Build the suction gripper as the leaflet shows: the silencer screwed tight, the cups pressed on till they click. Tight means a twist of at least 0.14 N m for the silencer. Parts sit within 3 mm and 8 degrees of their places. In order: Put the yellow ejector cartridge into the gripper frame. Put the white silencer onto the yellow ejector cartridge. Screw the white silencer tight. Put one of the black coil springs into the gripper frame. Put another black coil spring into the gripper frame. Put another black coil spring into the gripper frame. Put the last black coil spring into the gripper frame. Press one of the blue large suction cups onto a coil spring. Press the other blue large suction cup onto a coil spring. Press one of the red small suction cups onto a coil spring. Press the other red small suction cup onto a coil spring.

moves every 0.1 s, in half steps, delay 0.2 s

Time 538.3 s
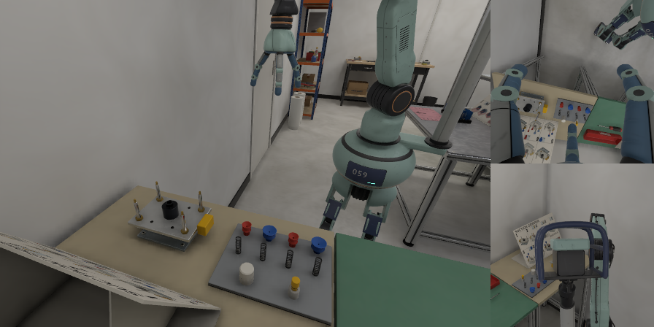C529 R524532436501600500583499445142t500418647i571541647m429541647e608460460

hold
B501499500
B504495500
B507491500
B511486500
B515481500
B518477500
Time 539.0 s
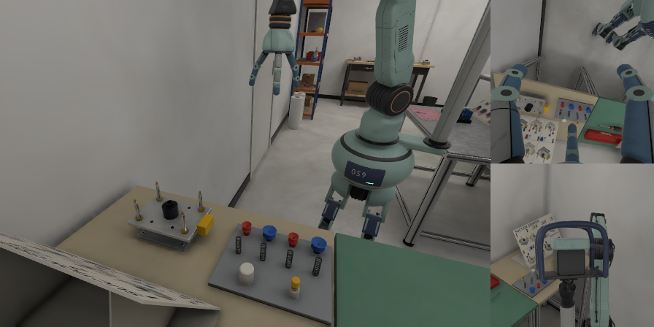C529 R522532436501600500583500445142t500418647i571541647m429541647e605460460

B521474500
B524471500
B525469500
B527467500
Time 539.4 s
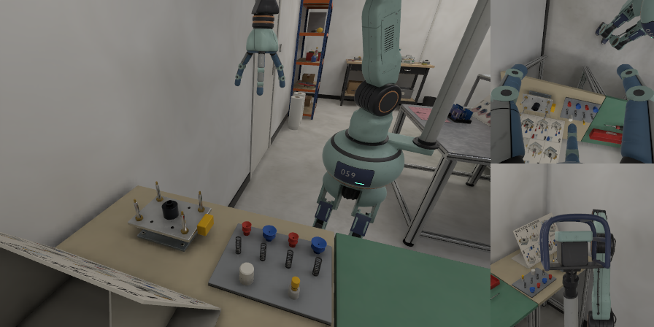C529 R510532435501600500583500445142t500418647i571541647m429541647e593460459

B528465500
B529463500
B530462500
B530463500
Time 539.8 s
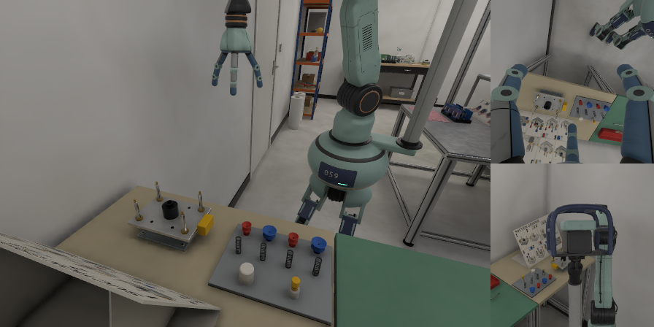C529 R491532433501600500583500445142t500418647i571541647m429541647e574460457

B529464500
B528465500
B526468500
B523471500
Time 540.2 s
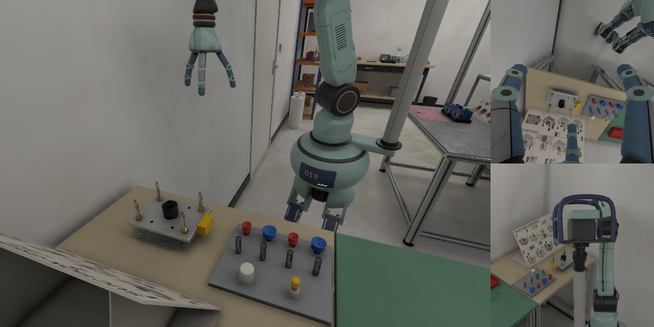C529 R470532430501600500583499445142t500418647i571541647m429541647e553460455

B521473500
B519476500
B516480500
B512485500
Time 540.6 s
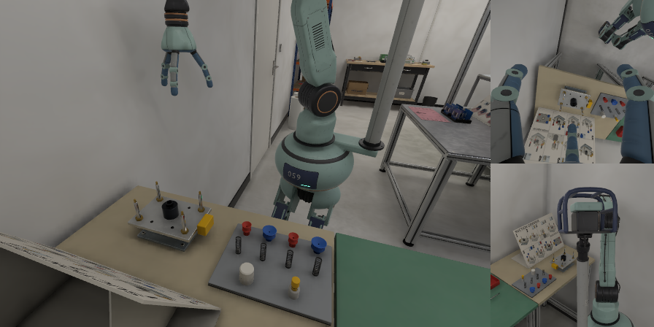C529 R453532429501600500583499445142t500418647i571541647m429541647e536460453

B508489500
B505494500
hold
hold
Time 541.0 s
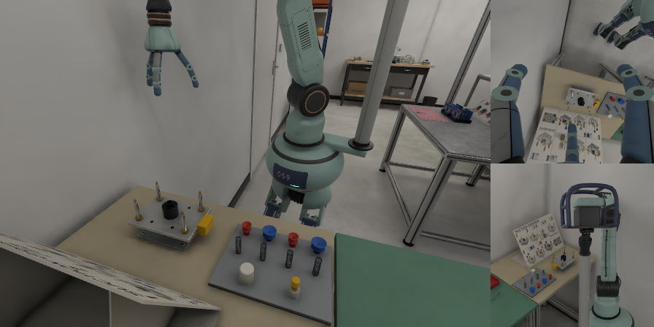C529 R443532428501600500583499445142t500418647i571541647m429541647e527460452

hold
hold
hold
hold
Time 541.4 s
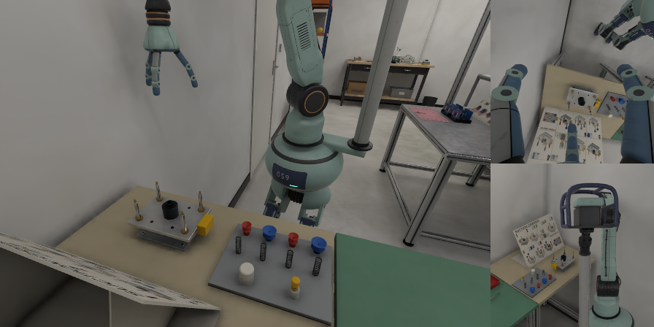C529 R443532428501600500583500445142t500418647i571541647m429541647e526460452

hold
R510504488t500502500i498499500m502499500
R521508472500502500500t500512500i490494500m510494500
R536510454500504500500i490494500m510494500
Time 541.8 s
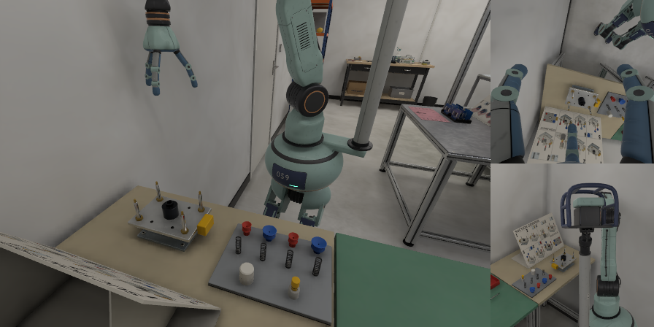C529 R443532428501600500583499445142t500418647i571541647m429541647e526460452

R546514442500504500500t500510499i491495499m509495499
R556518430500504500500t500507499i491495499m509495499
R561522423500504500500t500506500i490495500m510495500
R562522419498506500500t500506500i489494500m511494500
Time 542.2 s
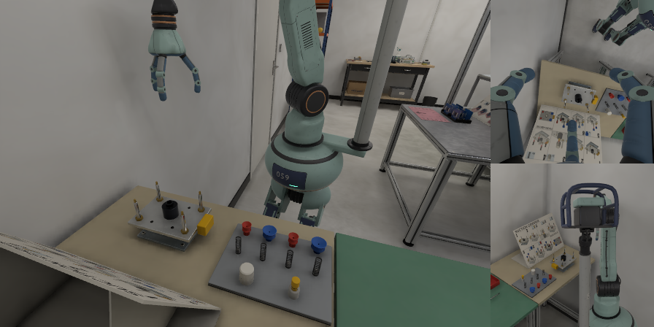C529 R450534419500600500582500443123t500430647i560535647m440535647e530458451

R564524419498506498500t500506500i489494500m511494500
R564526419498506498500t500507500i490494500m510494500
R564526419498506498500t500508500i490494500m510494500
R564526419t500508500i490494500m510494500
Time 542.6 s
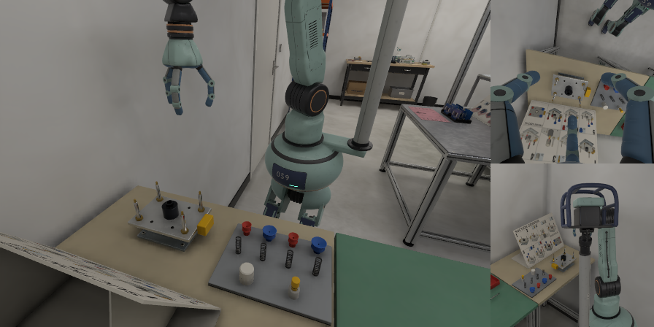C529 R464539401500600501580500440099t500438646i548528647m452528647e535458449

R564528417500504500500t500509500i490494500m510494500
R564530417498506500500t500509500i490494500m510494500
R562530421498506498500t500511500i490494500m510494500
R562532419498506498500t500512500i490494500m510494500
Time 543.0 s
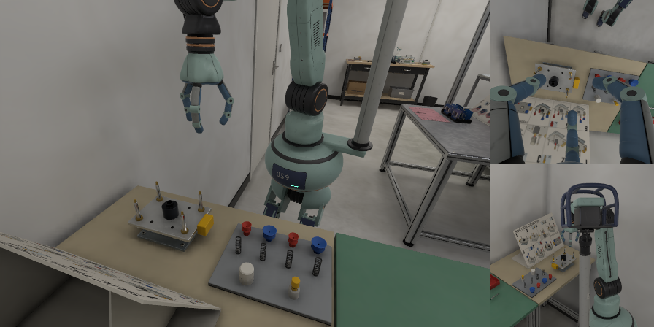C529 R479545383500600501577501437074t500448646i536521647m464521647e537459444

R562532419498506498500t500512500i490494500m510494500
R562534419498506498500t500512500i491495500m509495500
R560536421t500512500i495497500m505497500
R560540421500504498500t500512500i497498500m503498500
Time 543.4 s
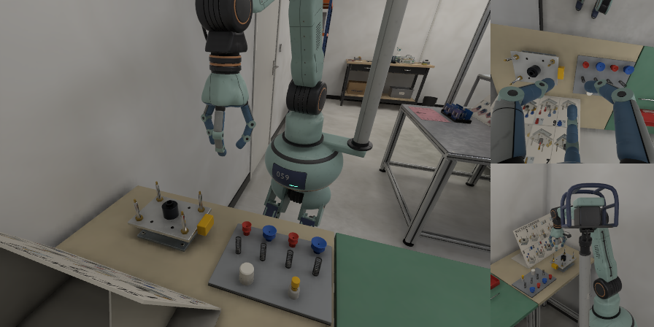C529 R493552365500600501574500433047t500462647i525514647m475514647e536461436

R560542421500506500500t500503499i494497498m506497498
R560546421498506500500t500511495i482490491m518490491
R559550424498506498500t500503499i496498498m504498498
R555554426498506498500t500511497i491494495m509494495
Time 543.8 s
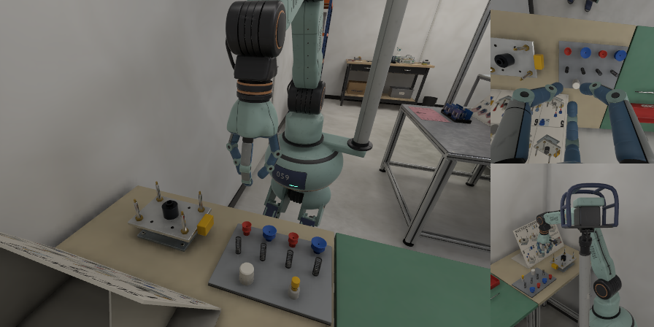C529 R506561348500600501572501430029t500475646i519511646m482511646e537467424

R554560429498506500500t500498503i510506505m490505505
R549568436498506500500i509505504m491505504
R543576445498504498500
R529572462498502498500
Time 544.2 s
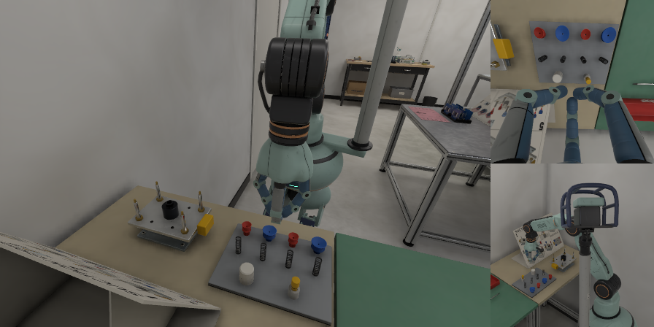C529 R519573332500600501568501427009t500483644i509505642m491505642e538476410

R516564477498502500500
R506548491
R502530498
R500518500
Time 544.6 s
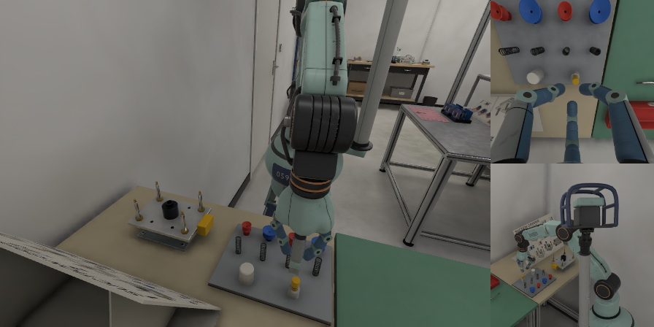C529 R526588323500600501566501425026t500478647i518511646m482510646e540486400

R500510500
R500504500
hold
hold
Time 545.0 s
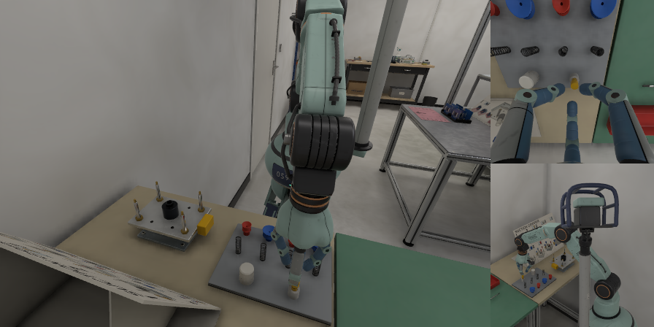C529 R526593323500600500566500425027t500478647i518511646m481511646e540488398

R502508500
R504516497
R504524497
R504530497
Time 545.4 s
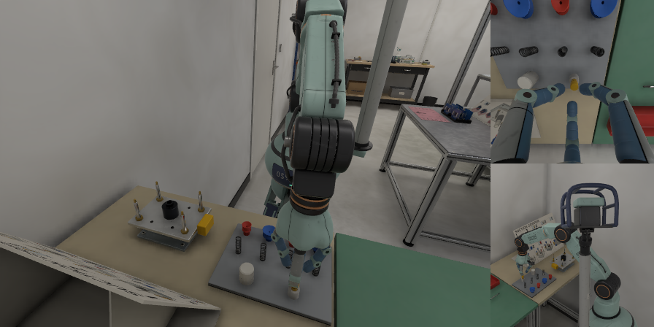C529 R526595323500600500566500425027t500478647i518511646m481511646e540488398

R504528497
R502520498t500506500i496497500m505497500
R500514500t500502499i499499499m502499499
Rt500506498i492496497m508496497
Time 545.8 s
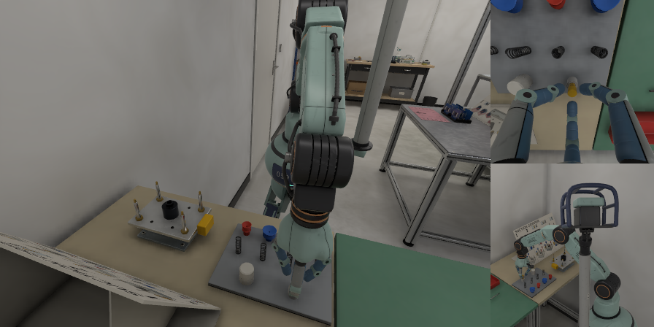C529 R527600322500600500566500425026t500479647i518511646m481511646e540491396

R500502500t500505500i496498500m504498500
Rt500503501i498499501m502499501
Rt500498501i503501502m497501502
Rt500503498i495497497m505497497
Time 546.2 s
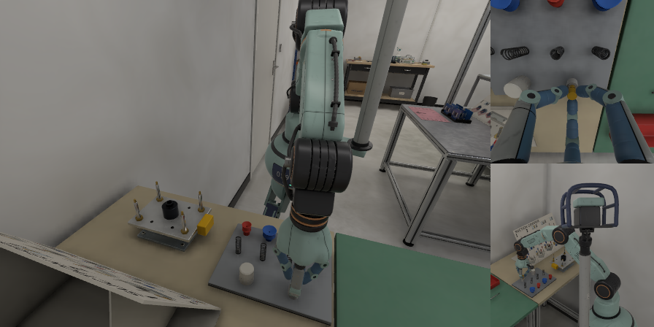C529 R527602322500600500566500425014t500485646i513508645m487508645e539492395

Rt500511495i486492493m514492493
Rt500515493i482490490m518490490
R500498500t500513494i484491491m516491491
R500488500
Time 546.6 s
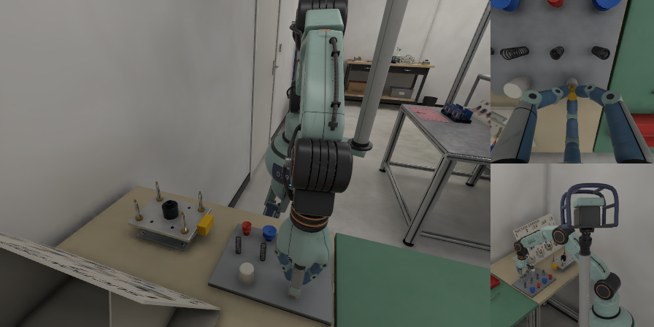C529 R527602322500600500566500425011t500486646i512507645m488507645e539492395

R500476500
R498456502
R491440508
R466436523
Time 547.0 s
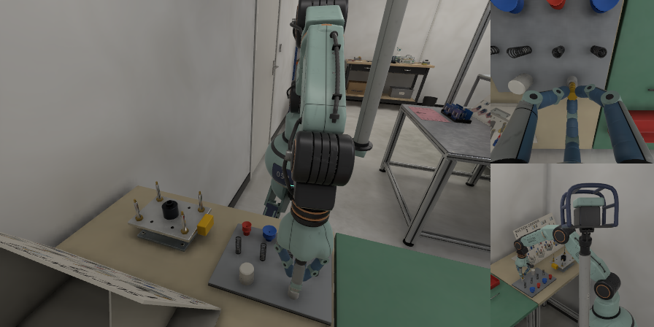C529 R527598322500600500566500425010t500487646i512507645m489506645e540491396

R438440540
R422450549
R416460553
R415470555
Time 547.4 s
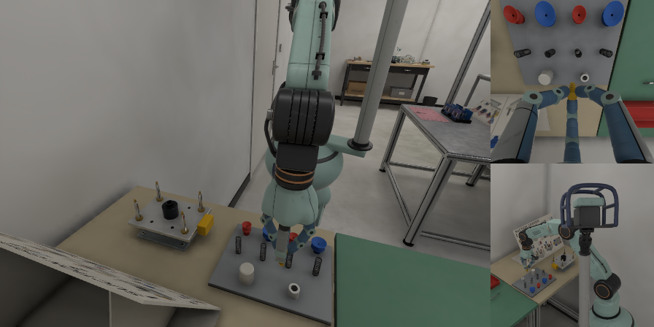C529 R518584328500600500566500425010t500487646i512507645m489506645e537483403

R415474555
R413476555
R411480558
R409484558
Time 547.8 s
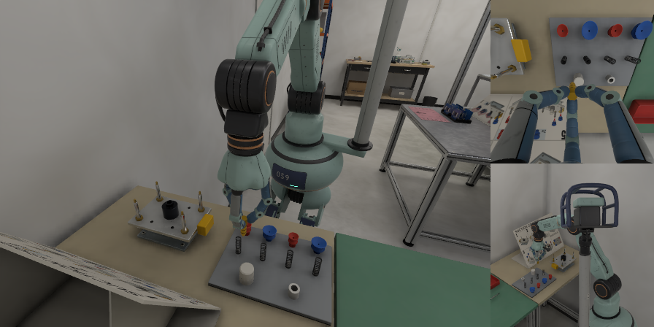C529 R499578340500600499566499425010t500487646i512507645m489506645e531477412

R411488556
R411488558
R411490558
R411496556
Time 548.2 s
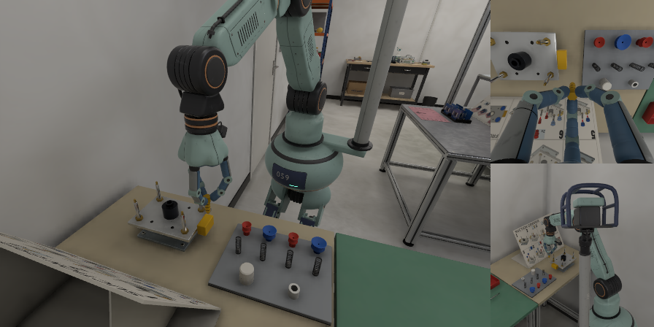C529 R479574353501600499566499425010t500487646i512507645m489506645e524475418

R413502555
R427508546
R447516534
R469522518
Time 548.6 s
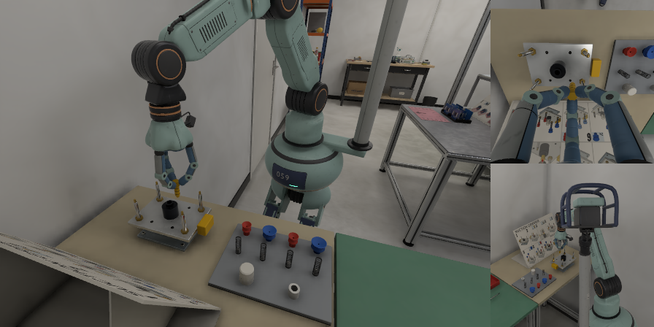C529 R459574365501600499566499425010t500487646i512507645m489506645e516476423

R491524504
R500520500
R500510500
R500504500
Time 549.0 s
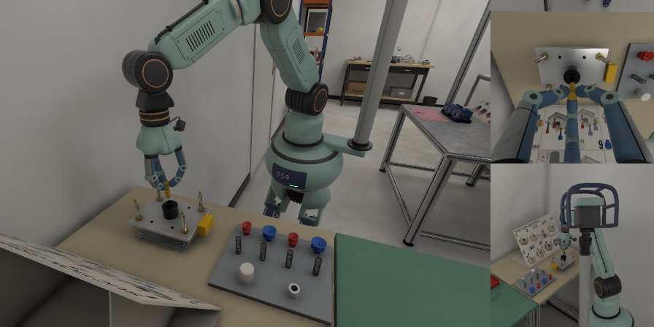C529 R454578368500600500566499425010t500487646i512507645m489506645e512479423

hold
hold
hold
R500508502
R499516504
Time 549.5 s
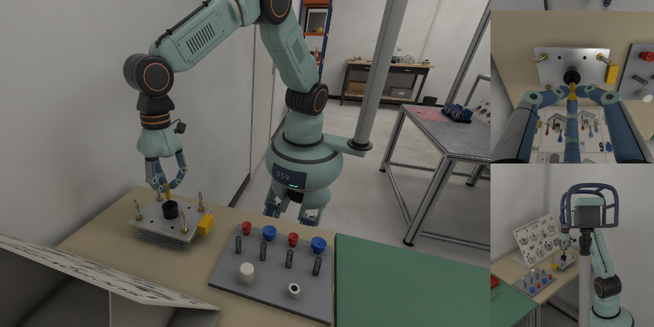C529 R454579368500600500566500425010t500487646i512507645m489506645e512479423

R498518502
R498520500
R500526500
R500530500
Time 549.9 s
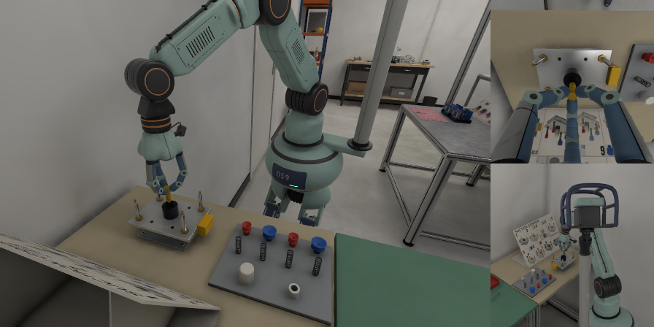C529 R454582369500600500566500425010t500487646i512507645m489506645e511480422

R500528500
R500520500
R500514500
R500508500
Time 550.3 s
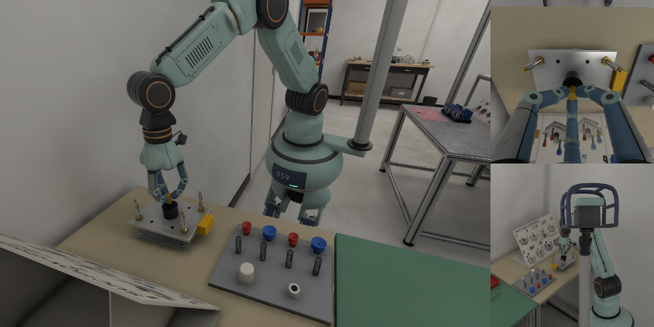C529 R454588369500600500566500425010t500487646i512507645m489506645e509482421

hold
hold
Rt500509495i489492493m512494493
R500498500t500503499i496497498m504498498
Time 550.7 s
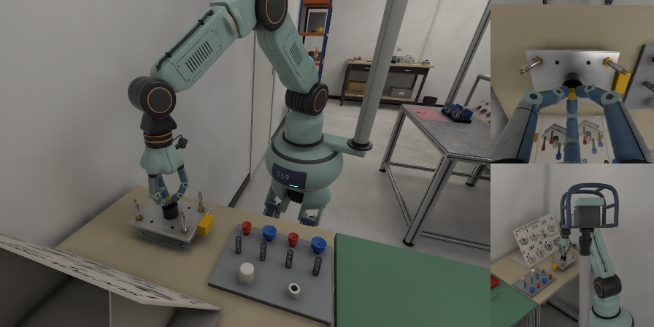C529 R454590369500600500566500425010t500487646i512507645m489506645e509483420

Rt500499500i501501500m499500500
R500496500t500497500i502502500m497502500
R502484500t500495500i504503500m496502500
R506472497i503502500
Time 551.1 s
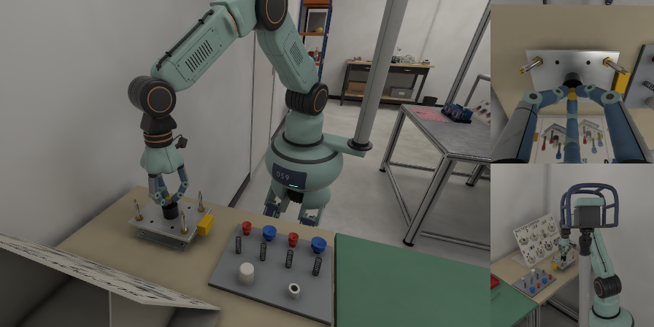C529 R454590369500600500566500425012t500486646i513507646m488507646e509482420

R520464486t500497500m497502500
R537460471t500498500i502501500
R557468455i502501501m498502501
R569482446t500493501i507503501m494504501
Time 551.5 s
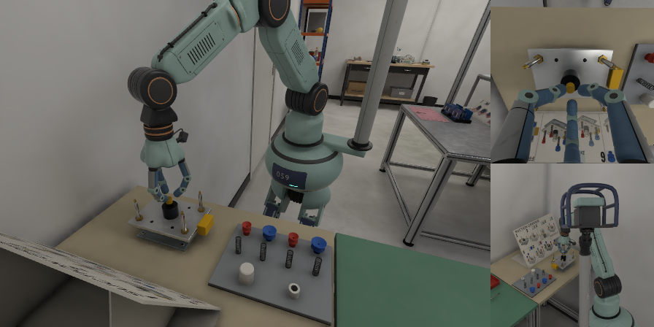C529 R456584367500600500566500425021t500481646i516510646m484509646e511480421

R577494443t500491501i508504501m492505501
R576502441
R574508441
R574514441
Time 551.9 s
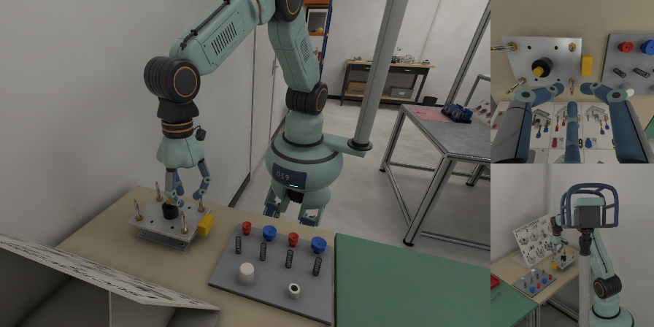C529 R470579356500600500566500425033t500475647i521512647m479512646e519478418

R574518441
R573522443
R571530444
R567536447
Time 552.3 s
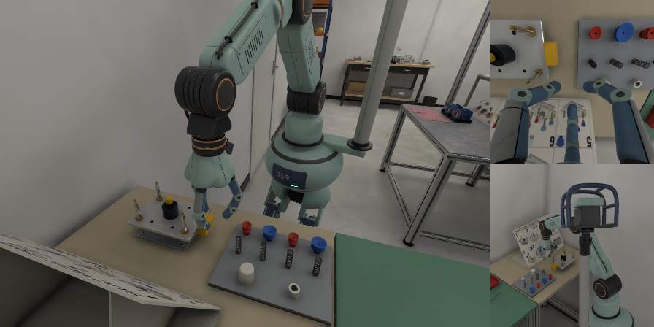C529 R487582343500600500566500425041t500471647i525514647m475515647e525480412

R553540457498502498500
R539540470
R520534486
R507526495
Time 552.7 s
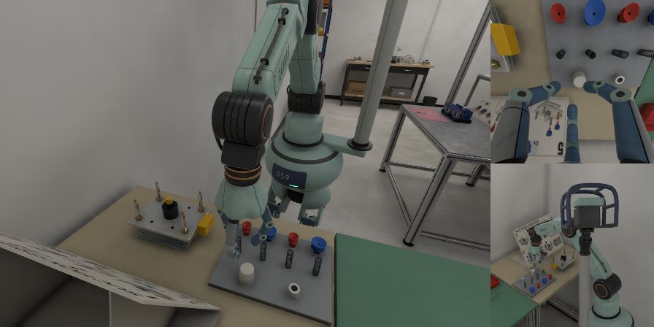C529 R501590332500600500566500425041t500471647i525514647m475515647e529485404

R500516500
R500508500
R500504500
hold
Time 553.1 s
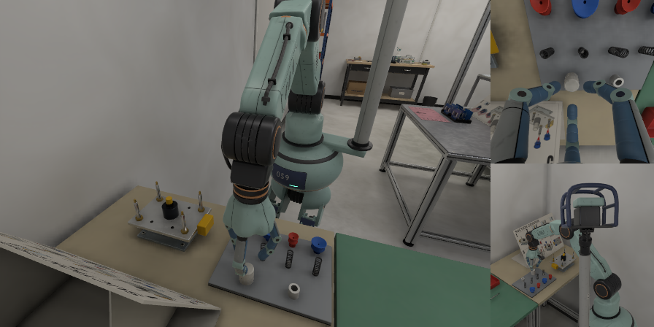C529 R504596330500600500565500424041t500471647i525514647m475515647e529488401

hold
R498512498
R498524498
R500532498
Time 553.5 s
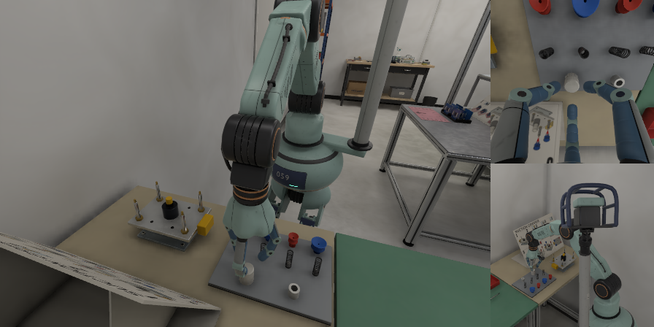C529 R504596330500600499566499424041t500471647i525514647m475515647e529488401

R500532498500498502500
R500528498
R500522500500500500500t500506500i495497500m505497500
R498514500m509495500
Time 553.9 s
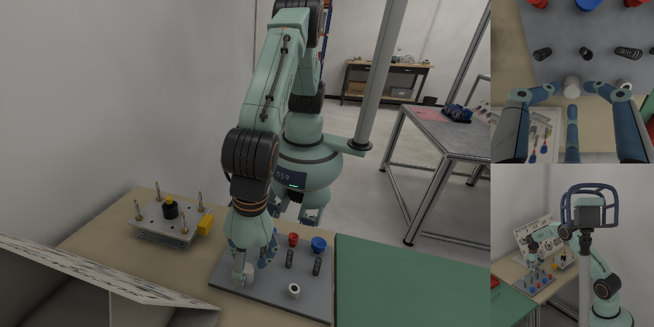C529 R503602330500600500566500425041t500471647i525514647m475515647e528491399

R498508500t500506500m505497500
Rt500506500i495497500m505497500
Rt500504498i496498498m504498498
Rt500512495i485492493m515491493
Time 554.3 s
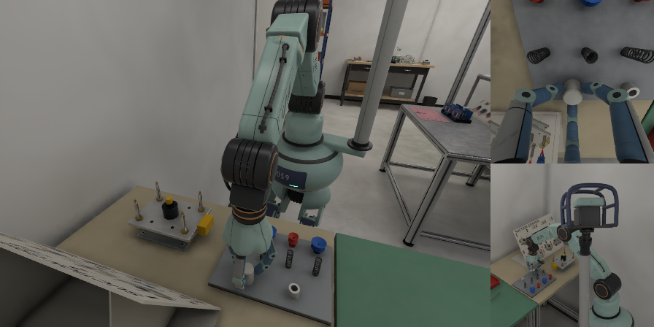C529 R503606330500600500566500425030t500477647i521512647m481511647e528493398

Rt500516492i480488488m519489488
Rt500514493i482489490m517490490
Rt500513494m515491492
R500498500
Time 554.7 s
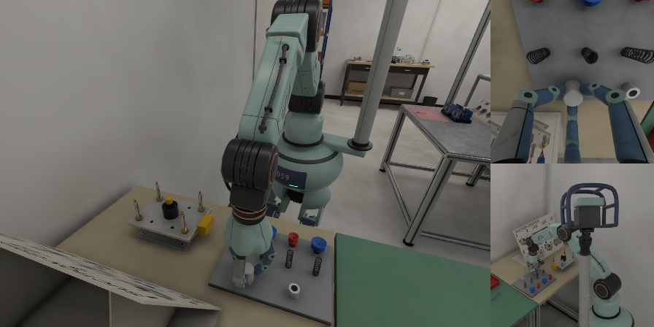C529 R503606330500600500566500425023t500480646i518511646m484509646e528493398

R500488500t500514494m516491492
R500476500m516491491
R493458507
R481442516
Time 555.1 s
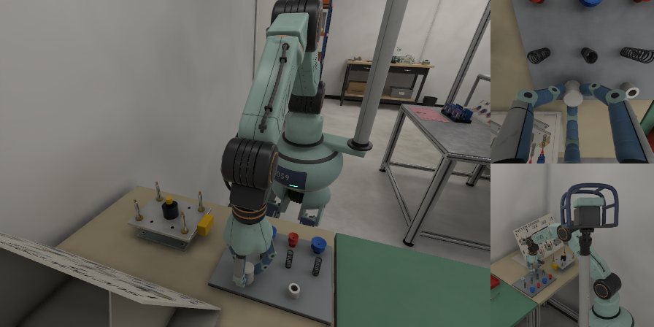C529 R503605330500600500566500425023t500480646i518511646m484509646e528493398

R461434530
R445430543
R435438553i482488490
R428448559t500513494i483489491m515491492
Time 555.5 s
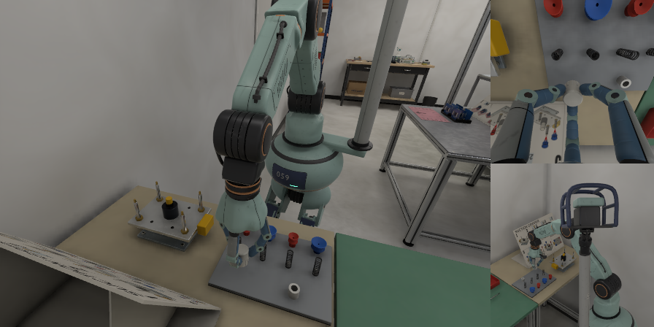C529 R499593333500600499566500425023t500480646i518511646m484509645e528486404

R422458562
R422464560i482488490m516491491
R418468562i484489491m515492492
R421474564i482488490m516491491
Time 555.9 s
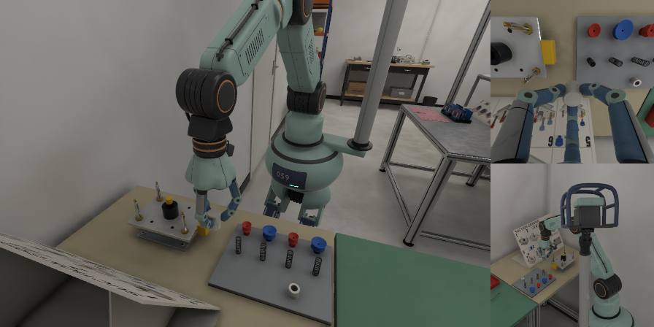C529 R483581346500600499566499425023t500480646i518510646m484509646e523479413

R419480564502500502500i483489491m515492492
R420488562t500514493i482488490m516491491
R433500553t500513494i483489491m515491492
R449512540
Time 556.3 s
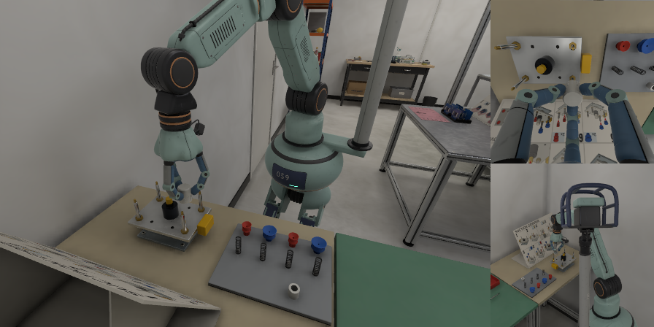C529 R465575360500600499566500425023t500480646i518510646m485509645e517477421

R472520522
R491526506
R500520500
R502510498
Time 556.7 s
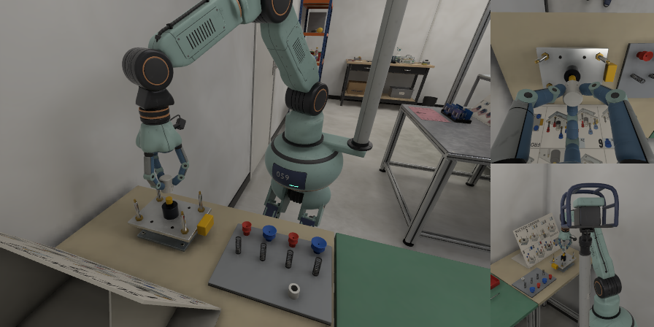C529 R454577369500600500566500425023t500480646i518510646m485509645e512478423

hold
R500502500
hold
hold
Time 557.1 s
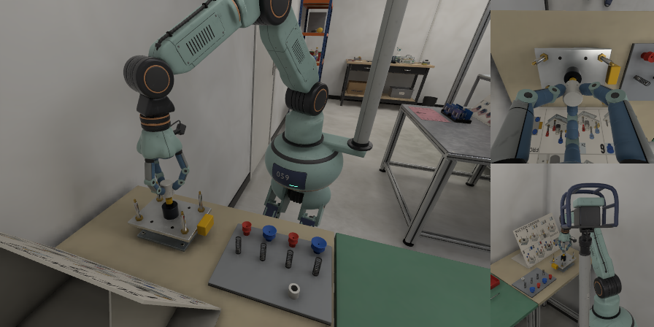C529 R454580369500600500566500425023t500480646i518510646m485509645e511479422

hold
R500508500
R500516500
R500524500
R500528500i483488490
